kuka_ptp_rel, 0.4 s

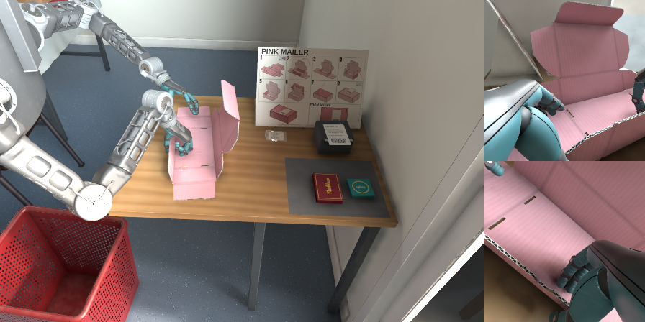R joints 29 12 -45 105 18 -105 48, 453 -28 25, -35 -1 -94, 94 0 -35, 33, tips 15 23 124, 24 70 125, 6 72 126, -10 41 66. L joints 54 70 -86 112 82 -8 28, 490 169 40, -1 -63 -78, -95 25 -19, 96, tips 15 12 123, 21 -104 125, 4 -106 125, -12 -106 121. Torso joints 297. Base. Camera 489 -960 861, 16 70 -70, 98 -20 2

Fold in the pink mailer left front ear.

R: PTP_REL {A1 -0.06, A2 0.04, A3 -0.02, A4 -0.02, A5 -0.02, A6 0.08, A7 -0.01}
R: GRIP(41.8)
R: SET_middle({middle_x -0.1, middle_y -1.4, middle_z -1.0})
L: PTP_REL {A1 -14.20, A2 -3.03, A3 15.28, A4 0.33, A5 -37.38, A6 -3.57, A7 36.68}
L: GRIP(71.2)
L: SET_thumb({thumb_x 0.0, thumb_y -17.4, thumb_z 1.3})
L: SET_index({index_x -0.7, index_y 13.4, index_z 0.1})
L: SET_middle({middle_x 0.0, middle_y 17.2, middle_z 0.0})
L: SET_ring({ring_x 0.0, ring_y 16.4, ring_z 0.1})
